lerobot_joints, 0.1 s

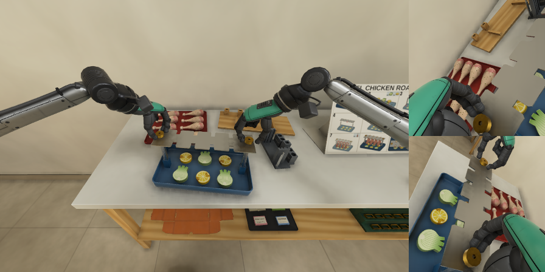R joints 71 55 -55 105 95 -74 -26, 487 -147 184, 0 -1 -100, 35 94 -1, 32, tips 15 24 124, 23 71 125, 6 71 125, -10 40 64, -22 39 58. L joints 84 59 -71 113 72 -66 26, 518 152 185, 0 0 -100, -87 49 0, 31, tips 15 -24 125, 24 -70 126, 6 -70 125, -10 -40 65, -22 -39 58. Torso joints 257. Base. Head 0 34. Camera 137 0 498, 76 0 -65, 0 -100 0
{"right_j1.pos": 71.1, "right_j2.pos": 55.0, "right_j3.pos": -55.0, "right_j4.pos": 105.1, "right_j5.pos": 94.9, "right_j6.pos": -73.7, "right_j7.pos": -25.5, "right_grip.pos": 33, "right_thumb_x.pos": 15.0, "right_thumb_y.pos": 23.9, "right_thumb_z.pos": 124.3, "right_index_x.pos": 23.5, "right_index_y.pos": 70.5, "right_index_z.pos": 125.3, "right_middle_x.pos": 6.3, "right_middle_y.pos": 70.6, "right_middle_z.pos": 125.3, "right_ring_x.pos": -9.8, "right_ring_y.pos": 39.6, "right_ring_z.pos": 64.3, "right_little_x.pos": -21.7, "right_little_y.pos": 39.1, "right_little_z.pos": 57.6, "left_j1.pos": 83.8, "left_j2.pos": 58.8, "left_j3.pos": -71.4, "left_j4.pos": 112.9, "left_j5.pos": 71.8, "left_j6.pos": -65.7, "left_j7.pos": 25.6, "left_grip.pos": 32, "left_thumb_x.pos": 15.3, "left_thumb_y.pos": -24.2, "left_thumb_z.pos": 124.5, "left_index_x.pos": 23.8, "left_index_y.pos": -70.1, "left_index_z.pos": 125.7, "left_middle_x.pos": 6.0, "left_middle_y.pos": -69.9, "left_middle_z.pos": 125.4, "left_ring_x.pos": -9.6, "left_ring_y.pos": -40.3, "left_ring_z.pos": 64.6, "left_little_x.pos": -21.7, "left_little_y.pos": -38.9, "left_little_z.pos": 58.3, "t1.pos": 256.5, "forward.pos": 0.0, "left.pos": 0.0, "turn_left.pos": 0.0, "pan.pos": 0.1, "tilt.pos": 34.5}

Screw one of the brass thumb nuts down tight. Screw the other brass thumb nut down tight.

{"right_j1.pos": 73.6, "right_j2.pos": 45.8, "right_j3.pos": -54.7, "right_j4.pos": 90.6, "right_j5.pos": 105.8, "right_j6.pos": -88.9, "right_j7.pos": -56.4, "right_grip.pos": 24, "right_thumb_x.pos": 14.8, "right_thumb_y.pos": 28.3, "right_thumb_z.pos": 124.3, "right_index_x.pos": 23.5, "right_index_y.pos": 66.1, "right_index_z.pos": 125.3, "right_middle_x.pos": 6.3, "right_middle_y.pos": 65.4, "right_middle_z.pos": 125.3, "right_ring_x.pos": -9.9, "right_ring_y.pos": 39.9, "right_ring_z.pos": 66.6, "right_little_x.pos": -21.4, "right_little_y.pos": 38.9, "right_little_z.pos": 59.4, "left_j1.pos": 85.4, "left_j2.pos": 53.7, "left_j3.pos": -73.6, "left_j4.pos": 116.7, "left_j5.pos": 55.2, "left_j6.pos": -81.2, "left_j7.pos": 61.2, "left_grip.pos": 21, "left_thumb_x.pos": 15.2, "left_thumb_y.pos": -28.7, "left_thumb_z.pos": 124.5, "left_index_x.pos": 23.8, "left_index_y.pos": -63.4, "left_index_z.pos": 125.7, "left_middle_x.pos": 6.0, "left_middle_y.pos": -64.2, "left_middle_z.pos": 125.4, "left_ring_x.pos": -9.7, "left_ring_y.pos": -40.6, "left_ring_z.pos": 66.5, "left_little_x.pos": -21.6, "left_little_y.pos": -38.6, "left_little_z.pos": 60.0, "t1.pos": 256.4, "forward.pos": 0.0, "left.pos": 0.1, "turn_left.pos": 0.0, "pan.pos": 0.0, "tilt.pos": 34.4}
